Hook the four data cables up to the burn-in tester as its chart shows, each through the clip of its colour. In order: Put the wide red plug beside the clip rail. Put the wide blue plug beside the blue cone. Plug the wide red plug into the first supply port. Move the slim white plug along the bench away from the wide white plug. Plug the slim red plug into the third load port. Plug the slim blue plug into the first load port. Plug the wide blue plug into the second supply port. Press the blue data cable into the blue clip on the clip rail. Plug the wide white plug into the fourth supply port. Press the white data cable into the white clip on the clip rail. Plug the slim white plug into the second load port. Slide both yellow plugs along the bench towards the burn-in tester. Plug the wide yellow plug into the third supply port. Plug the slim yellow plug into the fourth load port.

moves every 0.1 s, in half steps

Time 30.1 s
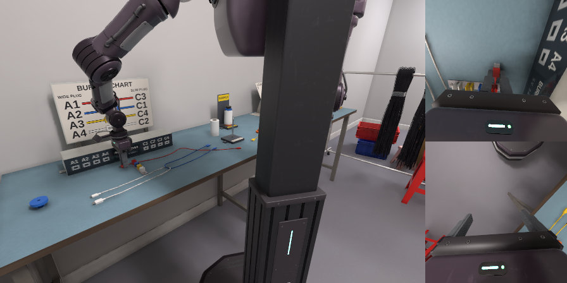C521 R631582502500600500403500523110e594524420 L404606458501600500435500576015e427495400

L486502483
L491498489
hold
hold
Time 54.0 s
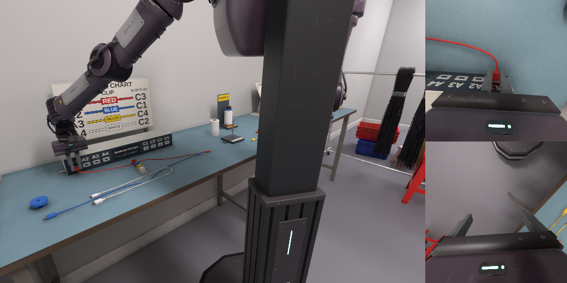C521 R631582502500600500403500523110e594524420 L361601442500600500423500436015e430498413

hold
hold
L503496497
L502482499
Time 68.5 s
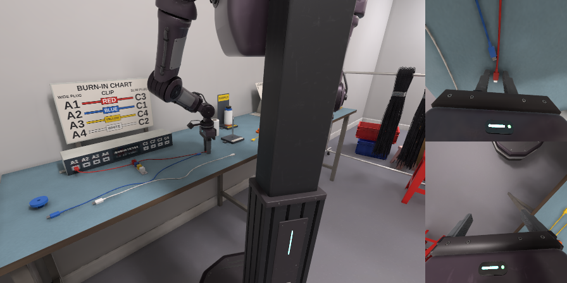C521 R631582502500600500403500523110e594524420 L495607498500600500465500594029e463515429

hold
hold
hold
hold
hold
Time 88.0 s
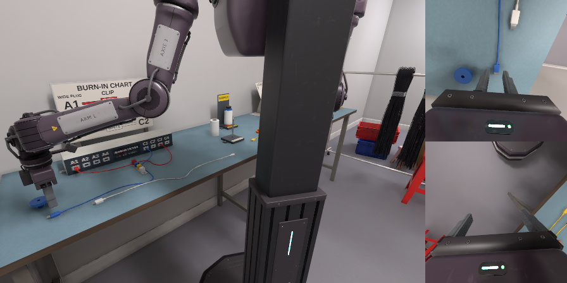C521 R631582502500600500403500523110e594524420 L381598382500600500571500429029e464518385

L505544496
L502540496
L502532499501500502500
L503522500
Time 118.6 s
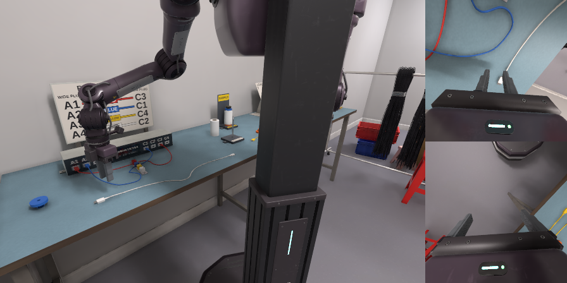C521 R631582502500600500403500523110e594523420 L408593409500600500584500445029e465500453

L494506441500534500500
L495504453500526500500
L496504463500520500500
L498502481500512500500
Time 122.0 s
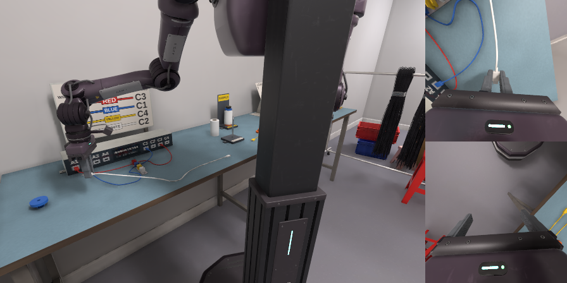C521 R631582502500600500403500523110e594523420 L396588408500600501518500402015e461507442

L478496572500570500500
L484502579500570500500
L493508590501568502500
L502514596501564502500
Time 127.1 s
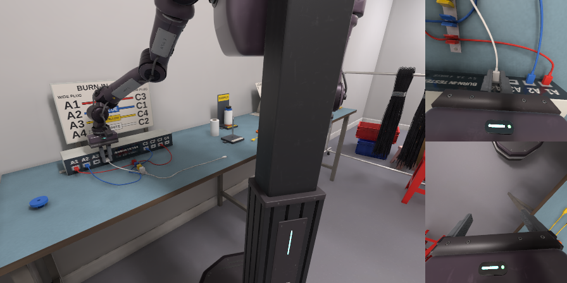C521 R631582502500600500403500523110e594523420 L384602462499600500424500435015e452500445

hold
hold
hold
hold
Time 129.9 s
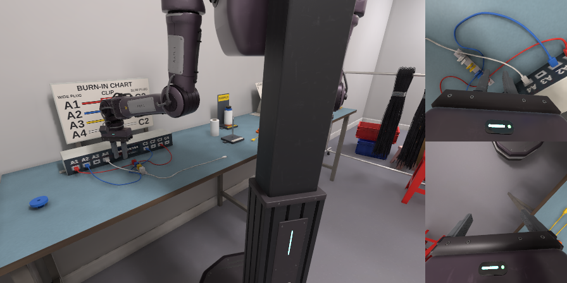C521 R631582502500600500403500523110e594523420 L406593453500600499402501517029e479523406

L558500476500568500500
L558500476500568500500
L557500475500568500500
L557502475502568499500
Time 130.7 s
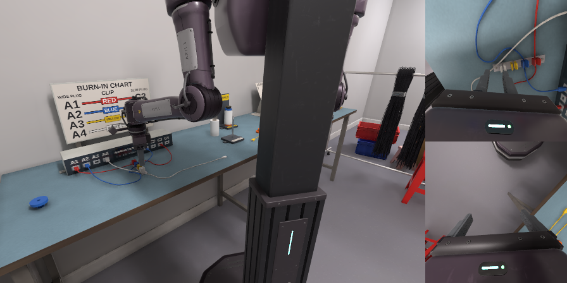C521 R631582502500600500403500523110e594523420 L431595443499600499465500594029e495521387

L548506480500558497500
L540506483500550497500
L534506485500540500500e507490471
L527504489500532500500e506492475
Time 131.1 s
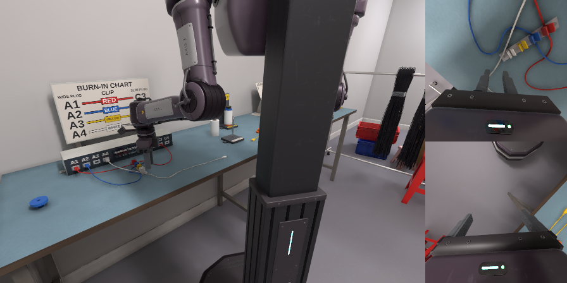C521 R631582502500600500403500523110e594523420 L439597440499600499501501600029e497519379

L521502491502522499500e500494484
L508500494500510500500e498498491
L500500497500502500500
hold
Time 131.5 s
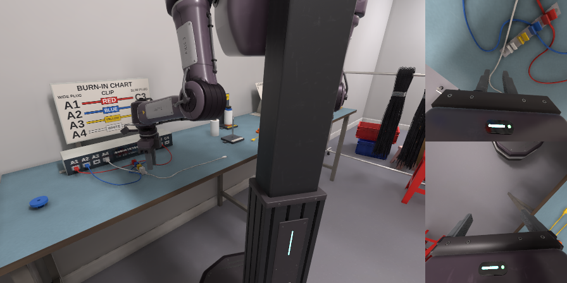C521 R631582502500600500403500523110e594523420 L441597439499600499508501600029e497518376

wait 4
L499500498
hold
hold
L497516500500502500495
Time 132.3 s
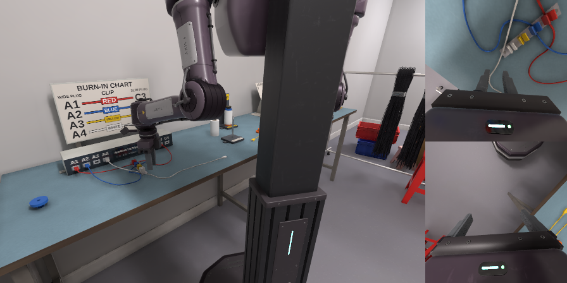C521 R631582502500600500403500523110e594523420 L441597439500600499508501600029e497518377

L494532499502506499500
L494538499
L497534500
L499526498
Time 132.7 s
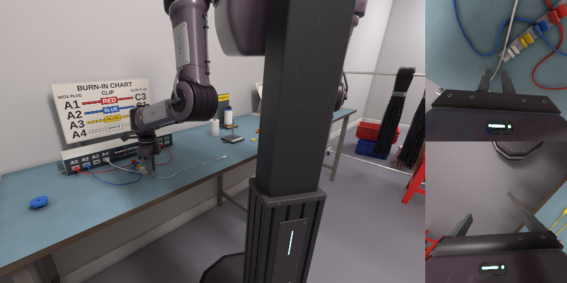C521 R631582502500600500403500523110e594523420 L440604440500600500510500599024e491519376

L500518497
L502510499
hold
hold
hold
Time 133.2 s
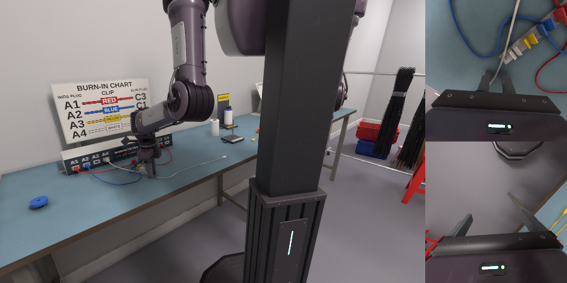C521 R631582502500600500403500523110e594523420 L440607440500600500510500599024e490519375

L500500497500500500476
hold
hold
hold
hold
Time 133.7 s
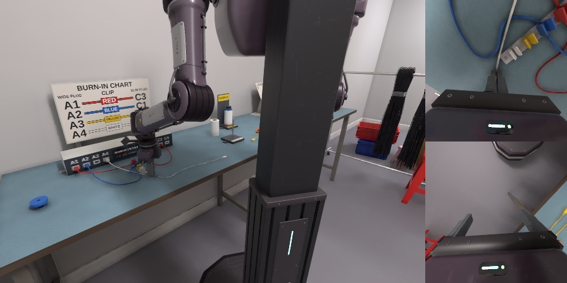C521 R631582502500600500403500523110e594523420 L440607439500600500510500599003e490519375

hold
L500488500
L501470502500496500500
L500458510500484500500
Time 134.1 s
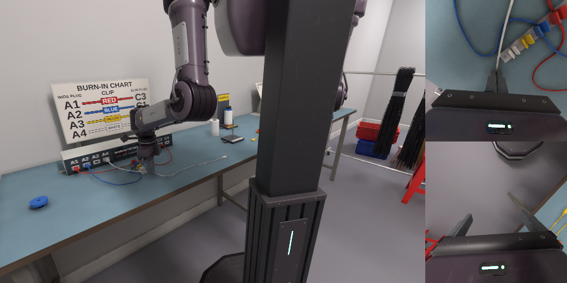C521 R631582502500600500403500523110e594523420 L440603440500600500507500600003e491519376

L498456522500468500500
L492466532500454500500
L489482537500444500500
L483496537500442500500
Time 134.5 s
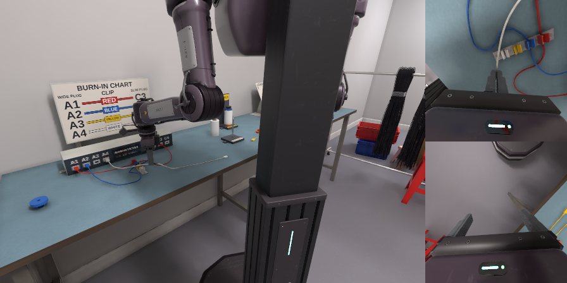C521 R631582502500600500403500523110e594523420 L438597447500600500471500596003e496520383

L478504530500444500500
L475506520498450501500
L474506513498458501500
L479510506501470502500
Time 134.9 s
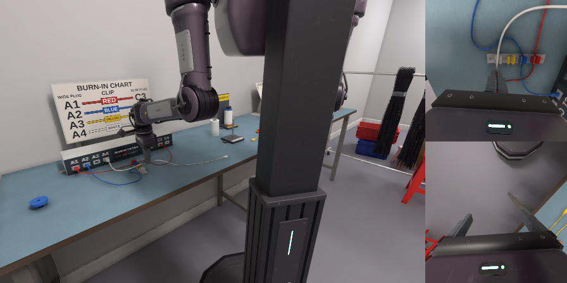C521 R631582502500600500403500523110e594523420 L432599452500600499439501580003e493522389

L487516503501484502500
L496514501500492500500
L500506500
hold
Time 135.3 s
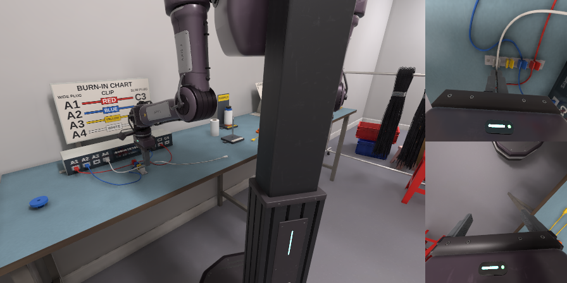C521 R631582502500600500403500523110e594523420 L431601452500600500435500576003e491522390

hold
L499498498
hold
hold
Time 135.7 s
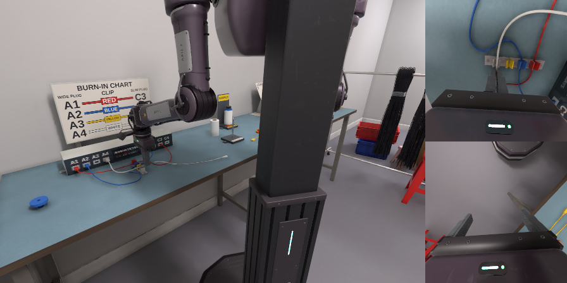C521 R631582502500600500403500523110e594523420 L431601452500600500435500576003e491522390

hold
hold
hold
hold
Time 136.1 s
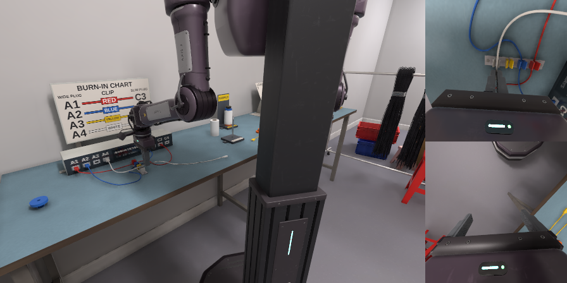C521 R631582502500600500403500523110e594523420 L431601452500600500435500576003e491522390

hold
hold
hold
hold
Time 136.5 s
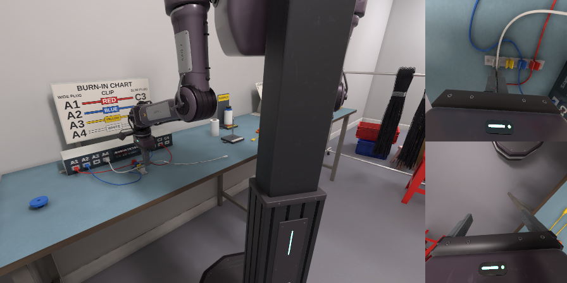C521 R631582502500600500403500523110e594523420 L431601452500600500435500576003e491522390

hold
hold
hold
hold
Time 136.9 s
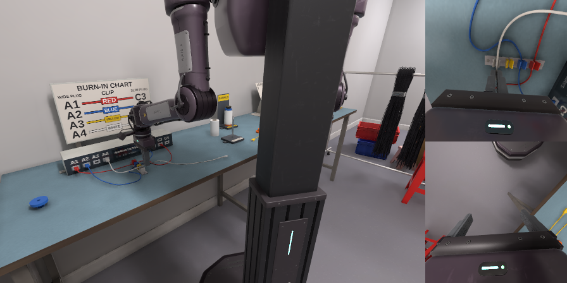C521 R631582502500600500403500523110e594523420 L431601452500600500435500576003e491522390

hold
hold
hold
hold
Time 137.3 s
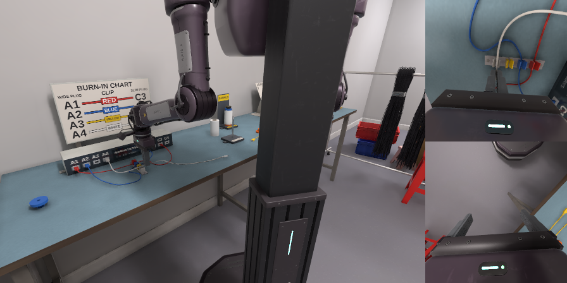C521 R631582502500600500403500523110e594523420 L431601452500600500435500576003e491522390

hold
hold
hold
hold
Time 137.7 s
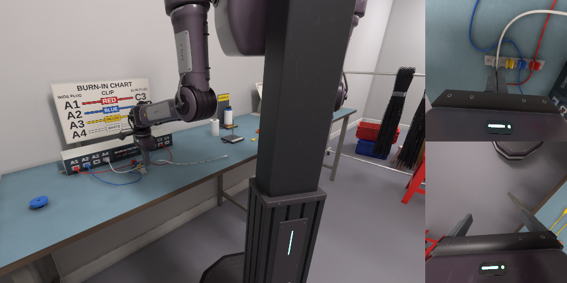C521 R631582502500600500403500523110e594523420 L431601452500600500435500576003e491522390

hold
hold
hold
hold
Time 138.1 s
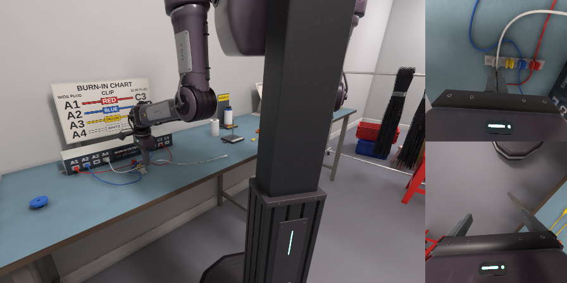C521 R631582502500600500403500523110e594523420 L431601452500600500435500576003e491522390

hold
hold
hold
hold
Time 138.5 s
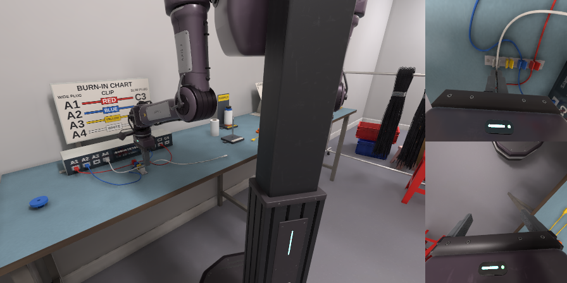C521 R631582502500600500403500523110e594523420 L431601452500600500435500576003e491522390

hold
hold
hold
hold
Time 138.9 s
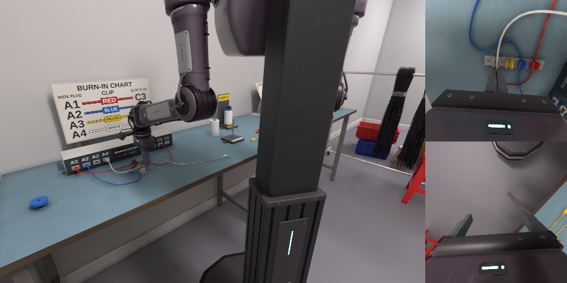C521 R631582502500600500403500523110e594523420 L431601452500600500435500576003e491522390

hold
hold
hold
hold
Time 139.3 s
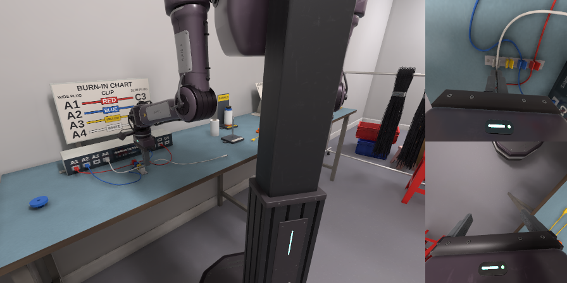C521 R631582502500600500403500523110e594523420 L431601452500600500435500576003e491522390

hold
hold
hold
hold
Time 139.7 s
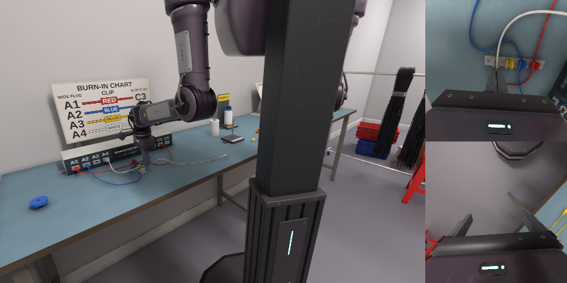C521 R631582502500600500403500523110e594523420 L431601452500600500435500576003e491522390

hold
hold
hold
hold
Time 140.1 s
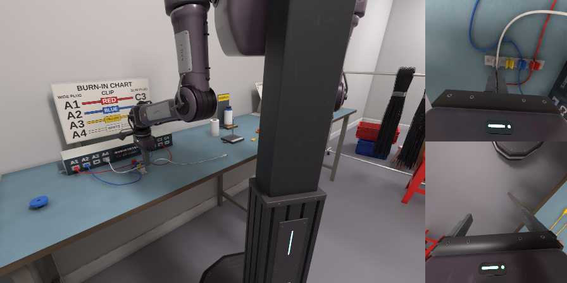C521 R631582502500600500403500523110e594523420 L431601452500600500435500576003e491522390

hold
L500508497
L502518496
L502520499501500502500
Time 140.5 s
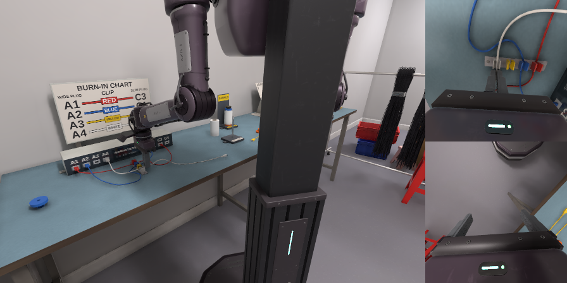C521 R631582502500600500403500523110e594523420 L431603452500600500435500576003e491523390

L500518497
L500510497
hold
hold
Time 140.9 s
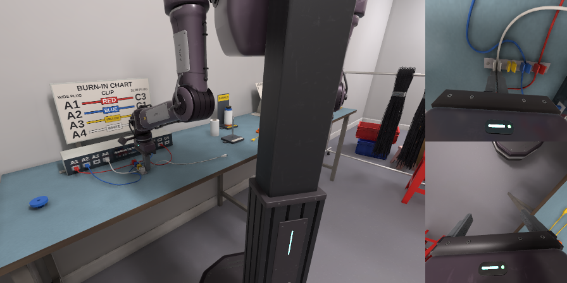C521 R631582502500600500403500523110e594523420 L431606452499600500435500576003e490522390

hold
hold
hold
L502500499502500499527
hold
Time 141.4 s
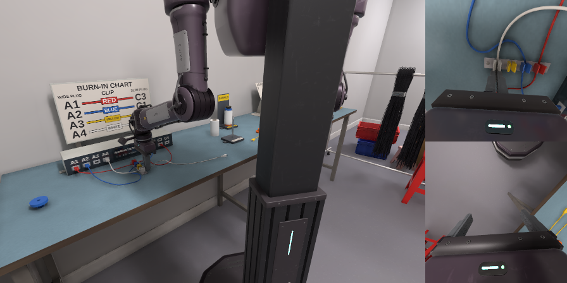C521 R631582502500600500403500523110e594523420 L431606452500600500435500576003e490522390

L500498500500500500500
L499498498
hold
hold
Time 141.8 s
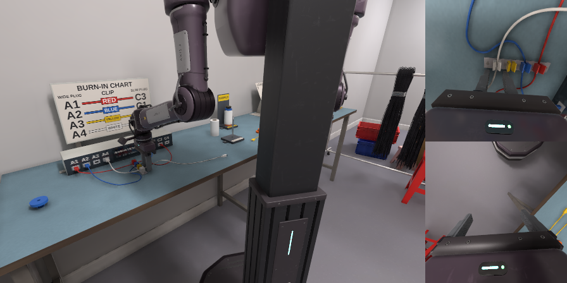C521 R631582502500600500403500523110e594523420 L431606452500600500435500576030e490523390

hold
hold
L502498499
hold
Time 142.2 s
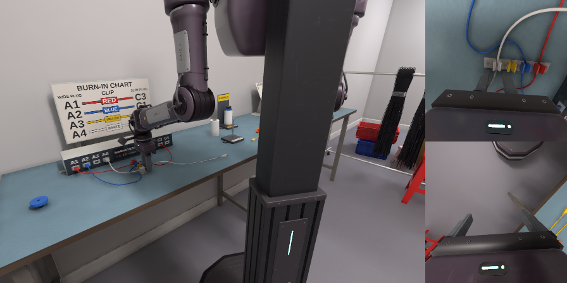C521 R631582502500600500403500523110e594523420 L431606452500600500435500576030e490523390

hold
hold
hold
hold
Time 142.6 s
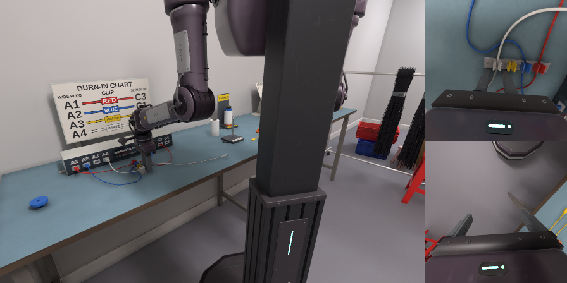C521 R631582502500600500403500523110e594523420 L432606452500600500435500576030e490523390

hold
hold
hold
hold
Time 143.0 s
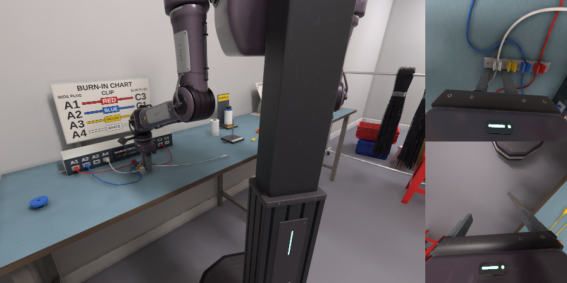C521 R631582502500600500403500523110e594523420 L432606452500600500435500576030e490523390

hold
hold
hold
hold
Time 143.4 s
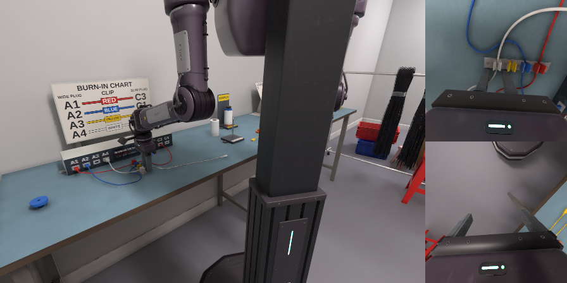C521 R631582502500600500403500523110e594523420 L432606452500600500435500576030e490523390

hold
hold
hold
hold
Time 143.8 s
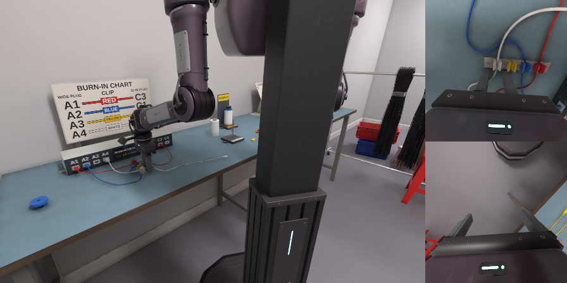C521 R631582502500600500403500523110e594523420 L432606452500600500435500576030e490523390

hold
hold
hold
hold
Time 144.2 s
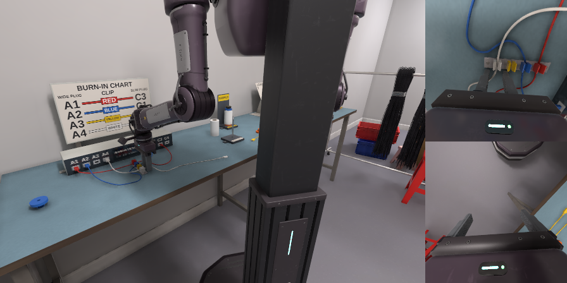C521 R631582502500600500403500523110e594523420 L432606452500600500435500576030e490523390

hold
hold
hold
L502476499
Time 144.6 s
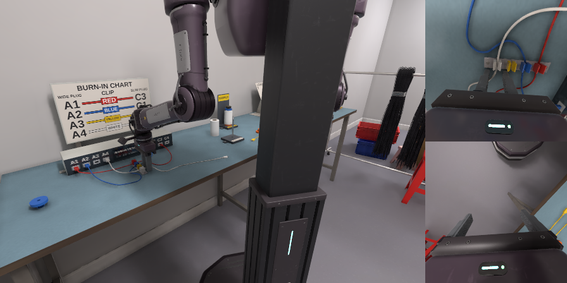C521 R631582502500600500403500523110e594523420 L432606452500600500435500576030e490523390

L508452501
L530442509499504498500
L558446518499506498500
L581466527500508500500
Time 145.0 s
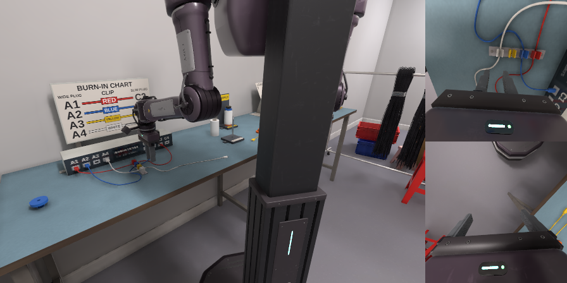C521 R631582502500600500403500523110e594523420 L438595455500600500437500578030e495522388

L595488532500508500500
L600500532499508498500
L599502534502510499500
L599502534502510499500
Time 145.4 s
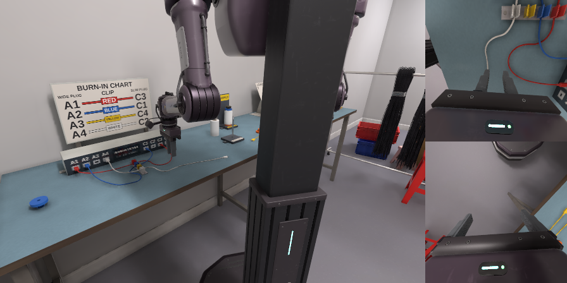C521 R631582502500600500403500523110e594523420 L460594462500600500442500582030e493520381

L599500534500510500500
L599502534500510500500
L599502534500510497500
L599500534500510497500
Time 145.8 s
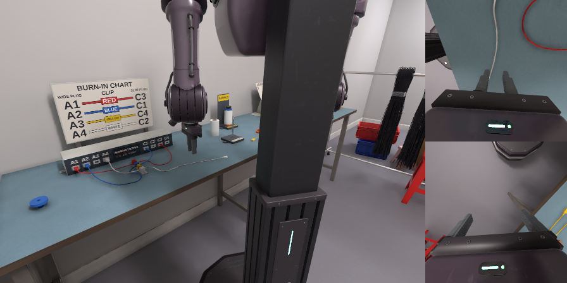C521 R631582502500600500403500523110e594523420 L482594470500600500449501586030e487521382

L599500534502510499500
L593502530500508500500
L587500528500508500500
L577500525502508499500
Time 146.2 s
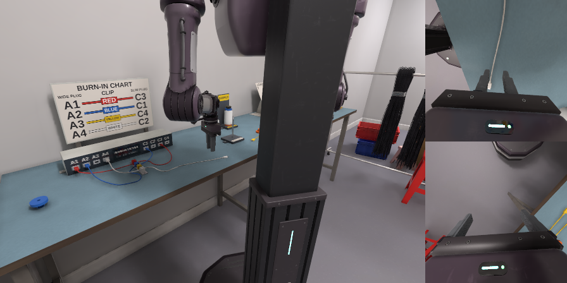C521 R631582502500600500403500523110e594523420 L503594477500600499455500589030e483523390

L566500521502506499500
L551498516502504499500
L537498511500504497500
L521500507
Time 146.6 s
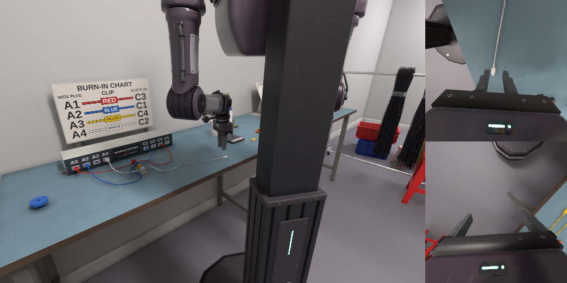C521 R631582502500600500403500523110e594523420 L514595481500600500458500591030e485523397

hold
L499498498500500500500
hold
hold
hold
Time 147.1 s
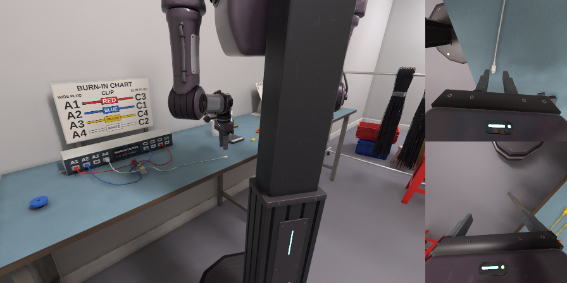C521 R631582502500600500403500523110e594523420 L515595482501600500458501591030e485523398

L502520493501504502500e507500502
L505542491501506502500e507500505
L505546491501504502500
L503540495
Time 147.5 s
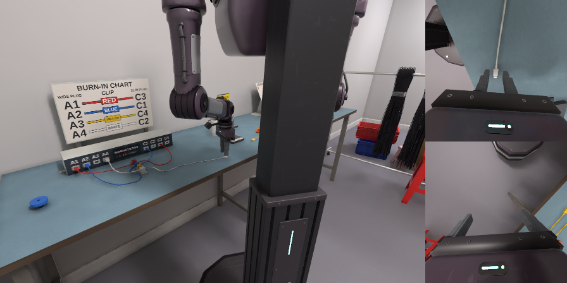C521 R631582502500600500403500523110e594523420 L517603480500600500461500592030e486523398

L500534497500502500500
L499524498
L499512498
hold
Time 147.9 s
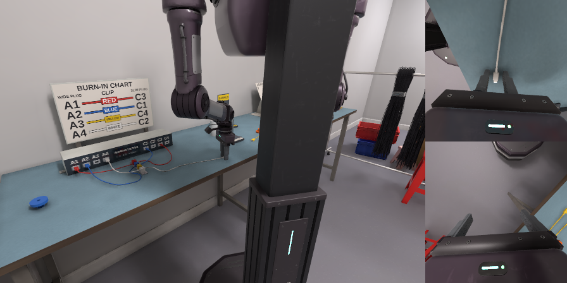C521 R631582502500600500403500523110e594523420 L517607481500600500462500592029e487524400

hold
hold
hold
L500500497500500500471
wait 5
